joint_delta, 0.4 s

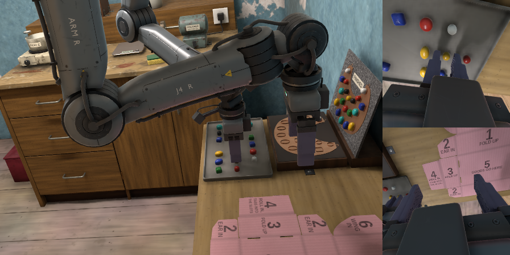R joints -10 4 -15 115 5 -104 10, 358 -173 201, 0 0 -100, 0 -100 0, 94. L joints -15 11 -42 94 9 -75 34, 228 66 29, 0 0 -100, 0 -100 0, 22. Torso joints 726. Base. Camera 247 -813 609, -13 87 -48, 99 7 -13

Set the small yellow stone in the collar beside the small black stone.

L502495504482497513499478
